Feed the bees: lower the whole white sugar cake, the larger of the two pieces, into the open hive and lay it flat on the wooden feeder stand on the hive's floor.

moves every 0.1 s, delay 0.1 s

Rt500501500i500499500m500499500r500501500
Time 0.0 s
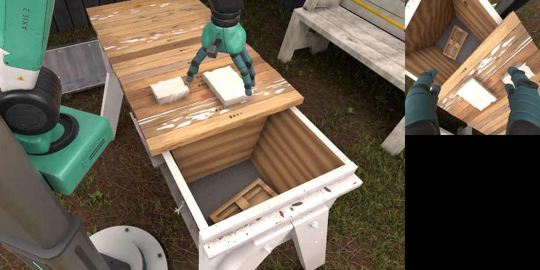C548 R513608395500600500406500533126t518426647i518574647m482574647r482426647e447513378

R501501504500498500500t500505500i500495500m500495500r500505500
R503504511500496500500
R505507521500491500500t500504500i500496500m500496500r500504500
R508511531500485500500t500501501i500498501m500498501r500502501
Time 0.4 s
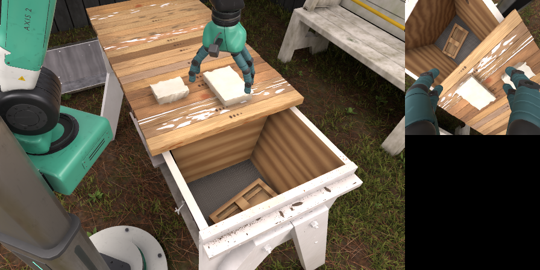C548 R514610399500600500404500527122t518431647i518568647m482568647r482432647e449514380

R510514539500478500500t500505501i500491502m500491502r500509502
R511517544500473500500t500501501i500496501m500496501r500504501
R512520546500471500500t500506501i500489502m500489502r500511502
R511522544501472500500t500498499i500504499m500504499r500496499
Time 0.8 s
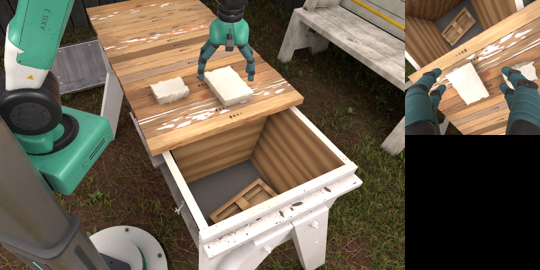C548 R518616416500600499400500493113t518434648i518562648m482562648r482438648e456519390

R510523538501476500500t500503500i500497500m500497500r500503500
R507522529501483500500t500497499i500507498m500507498r500493498
R504518518500491499500
R502513509t500498499
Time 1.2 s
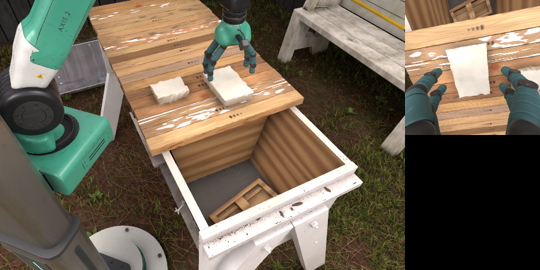C548 R521625428500600499405499468115t518434647i518565648m482565648r482435648e463526398

R502508503m500502499r500498499
R501505501501500500500
R500503500
hold
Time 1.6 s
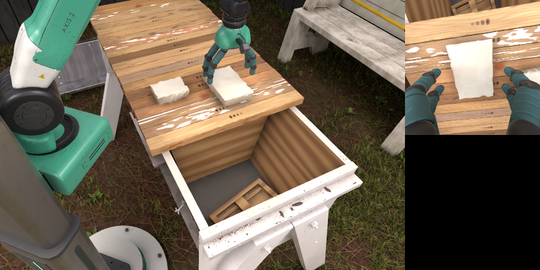C548 R522627430500600500406500467118t518433647i518567647m482567647r482433647e464527398

hold
R500501500t500501500m500499500r500501500
R500506501t500506500i500496500m500495500r500505500
R499512501
R498517501t500504500m500496500r500505500
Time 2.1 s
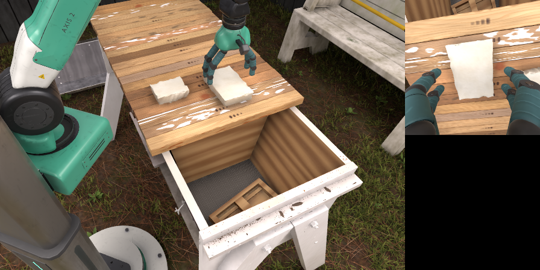C548 R522629430500600500406500467113t518437647i518565647m482564647r482436647e465527399

R499520501i500496500m500496500r500504500
R500520501t500501500m500496500r500504500
R500519500t500497500i500496500m500496500r500505500
R500515500i500496500m500495500r500505500
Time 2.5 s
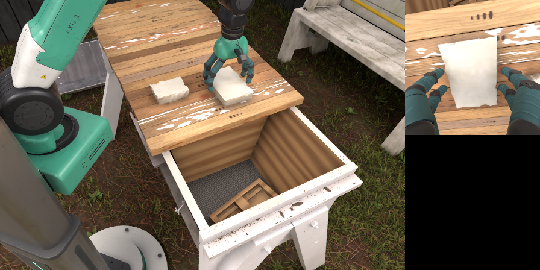C548 R521637430500600500406500467105t518440647i518561647m482559647r482441647e467530401

R500511500m500495500r500505500
R500506500i500496500m500495500r500505500
Ri500496500m500499500r500505500
Rm500501500r500505500
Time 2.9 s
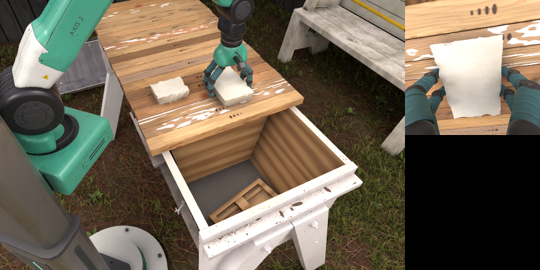C548 R521641430500600500406500467105t518436647i518557647m482555647r482447647e469532401

Ri500496500m500501500r500499500
Ri500496500r500499500
Ri500496500r500499500
Ri500496500
Ri500496500
Rt500506500i500499500m500497500r500502500
Rt500511501i500492500m500491501r500509501
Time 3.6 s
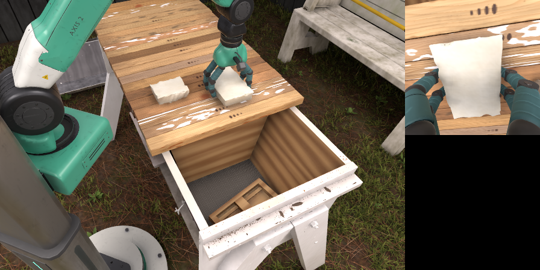C548 R521641430500600500406500467098t518437647i518551647m482556647r482446647e469531401

Rt500516501i500485500m500483501r500517501
Rt500516500i500479499m500479500r500522499
Rt500513500i500479499m500479500
Rm500479500
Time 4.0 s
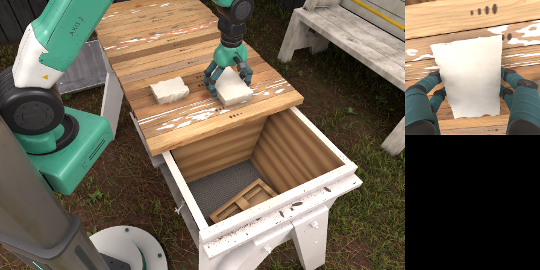C548 R521641430500600500406500467086t518446647i518548647m482552647r482451647e469532401

hold
hold
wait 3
R500499500i500487499m500486500
R500494500
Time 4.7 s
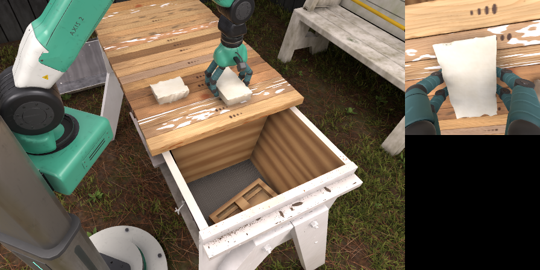C548 R521641430500600500406500467077t518449647i518542647m482546648r482454647e469532401

R500487500
R500479500
R500474500
R500476500
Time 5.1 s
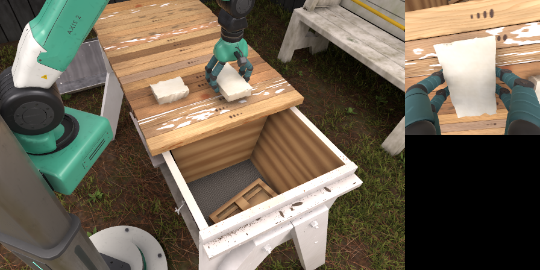C548 R521634430500600500406500467075t518450647i518541647m482546648r482455647e466529400

R500481500m500487499
R500488500
R500493500
R500496500
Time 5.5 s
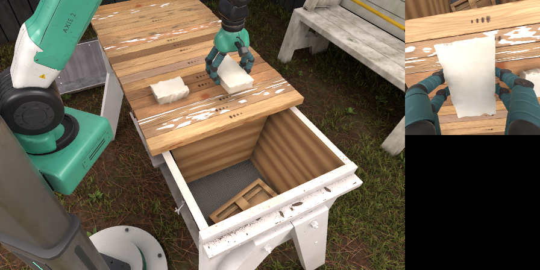C548 R521629430500600500406500467075t518450647i518541647m482545648r482456647e464527399

hold
hold
hold
R501498493500502500500
R504498485500505500500
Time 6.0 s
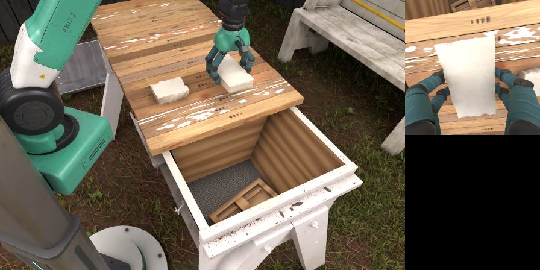C548 R521629429500600500405500468074t518451647i518541647m482545648r482456647e464527398

R507497475500511500500
R510497467500517500500
R512497458500523500500
R513497453500528500500
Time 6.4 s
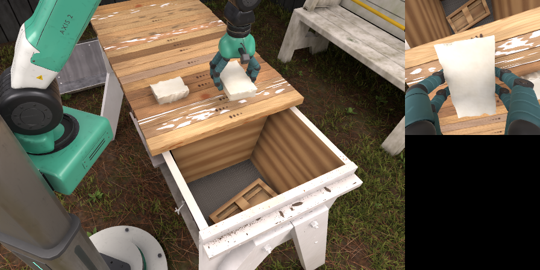C548 R525628417500600500401500489074t518451647i518541647m482545648r482456647e466526392

R514496451500532500500
R514496452500533500500
R514497453499534500500
R514499452499534500500
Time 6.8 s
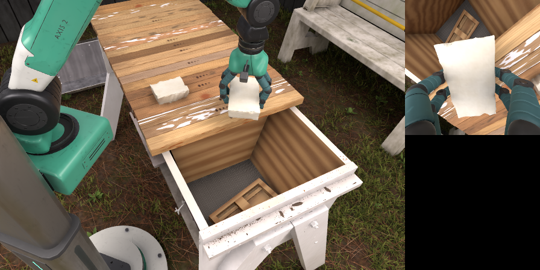C548 R531628397500600500406500534074t518451647i518541647m482545648r482456647e468525383

R514503452499533500500
R514510452500533500500
R513522456500531500500
R512533461500528500500
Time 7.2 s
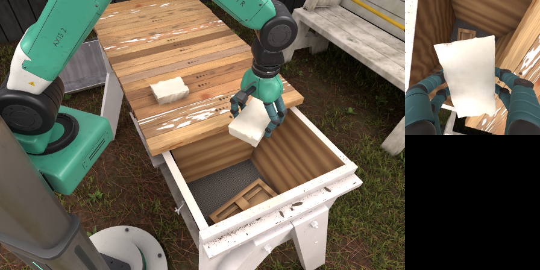C548 R536632378500600500431499573074t518451647i518541647m482545648r482456647e473529373

R509544471499519500500
R505551480499510499500
R502555491
R500555497500501500500
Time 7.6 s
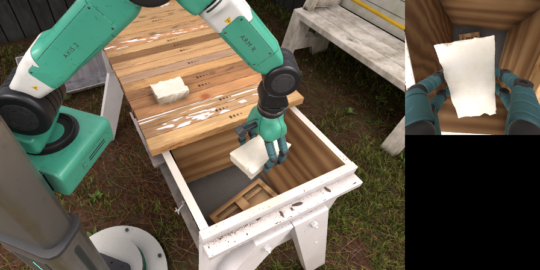C548 R539653369500600500446500584074t518451647i518541647m482545648r482456647e484539369

R500556500
R500556500
R500556500
R500555500
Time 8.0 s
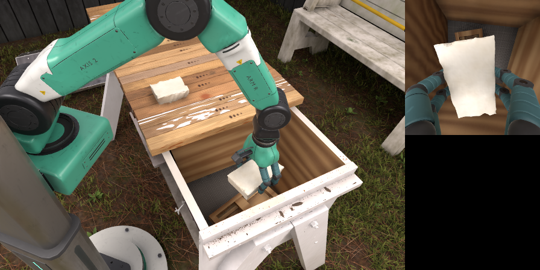C548 R539676369499600500446500584074t518451647i518541647m482545648r482456647e494553369

R499554500
R499550500
R500541500r500514500
R500533500
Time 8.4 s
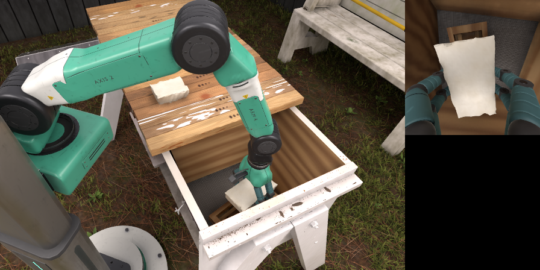C548 R539697369499600500446500584074t518451647i518541647m482545648r482456647e502569369

R500522500
R499514500m500488498
R500507500
R500503500
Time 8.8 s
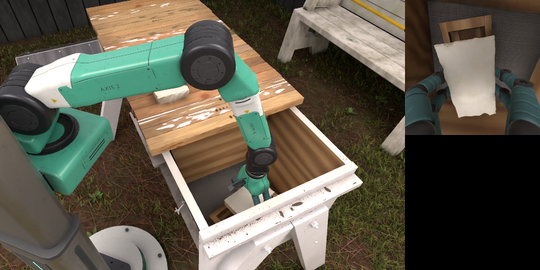C548 R539705369500600500446500584074t518451647i518541647m482545647r482456647e504576369

R500500500r500513499
hold
hold
R500504500
R500510500
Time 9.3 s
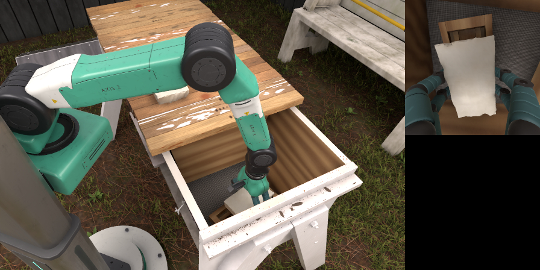C548 R539707369500600500446500584074t518451647i518541647m482545647r482456647e504576369

R499515500
R500515500
R500513500
R500510500
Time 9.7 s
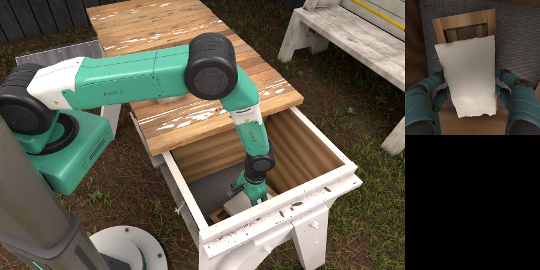C548 R539713369500600500446500584074t518451647i518541647m482545647r482456647e505582369

R500507500
R500505500
R500503500
hold
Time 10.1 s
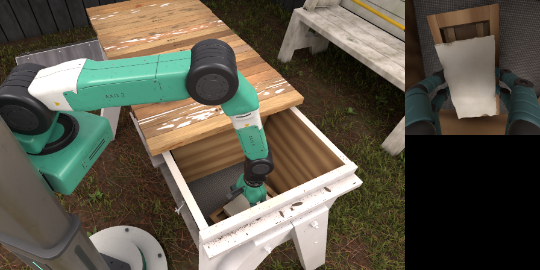C548 R539715369500600500446500584074t518451647i518541647m482545647r482457647e506584369

hold
R500503500t500503501i500494500m500494500r500506500
Rt500499500i500500501m500500501r500500501
Rt500498500i500502500m500502500r500498500
Rt500496500i500504500m500504500r500496500
Rt500490499i500516499m500510499r500488499
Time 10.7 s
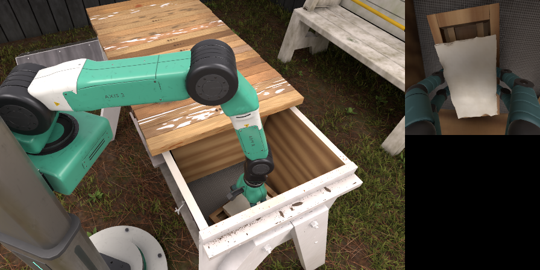C548 R539715369500600500446500584078t518449647i518543647m482548647r482454647e506585369

Rt500485499i500525498m500518499r500479499
Rt500489499i500527497m500514499r500477498
Rt500496500i500522497m500508500r500486499
R499500500i500503500m500501500r500498500
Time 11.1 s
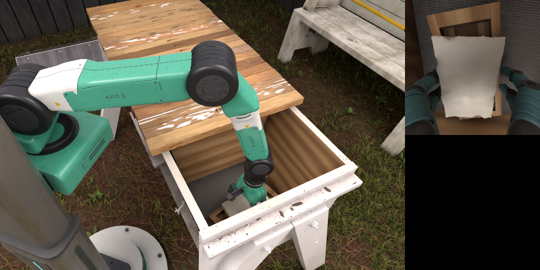C548 R539716369500600500446500584120t518436646i518571645m482564646r482432646e506585369

Ri500495501r500504500
Rt500501500i500492501
Ri500495501r500503500
R500496500
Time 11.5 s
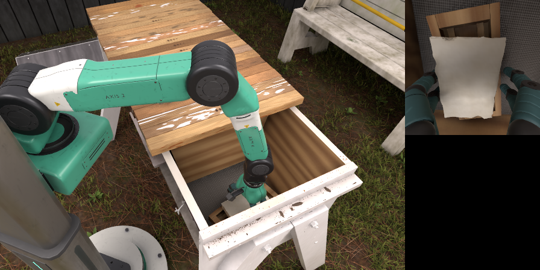C548 R539716369500600500446500584111t518437647i518564646m482563647r482437646e506585369

R500490500
R500482500
R500475500
R500468500
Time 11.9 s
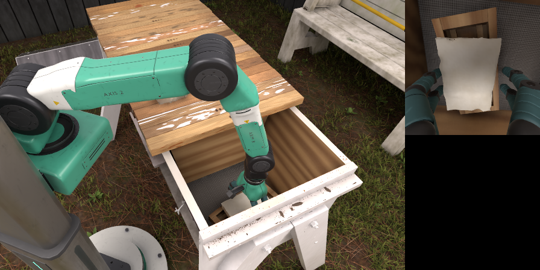C548 R539709369500600500446500584111t518437647i518563647m482563647r482436646e505579369

R500459500
R500452500
R500448500
R500446500
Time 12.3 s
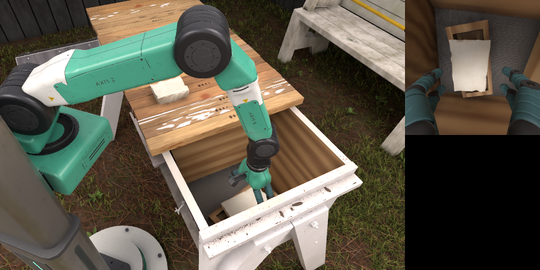C548 R539691369500600500446500584111t518437647i518563647m482563647r482437646e499564369

R500446500
R500446500
R500446500
R500445500
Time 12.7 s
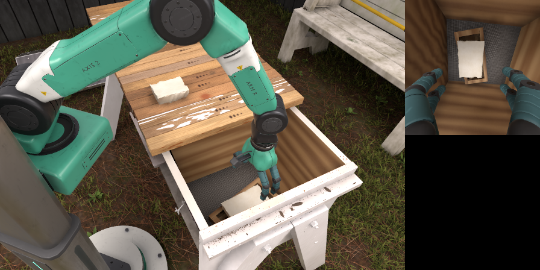C548 R539668369500600500446500584111t518437647i518563647m482563647r482437646e490548369

R500447500
R501446500
R501446500
R500450500
